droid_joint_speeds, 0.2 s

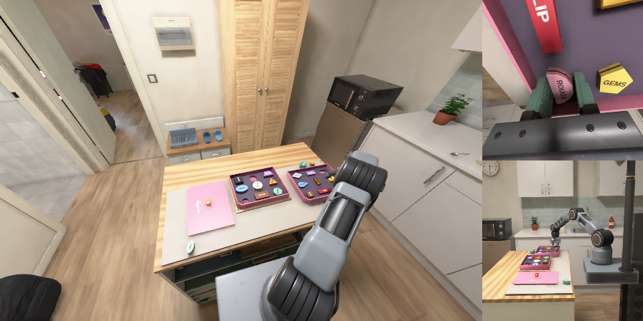R joints 53 54 66 0 60 -143, 409 -467 936, -1 0 -100, 100 1 -1, 33. Torso joints 546. Base. Camera 22 146 1581, 73 -18 -66, -24 -97 0

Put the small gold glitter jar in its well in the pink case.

[0.00, -0.20, -0.02, 0.00, 0.21, 0.00, 0.65, 0.000, 0.000, 0.000, 0.00]
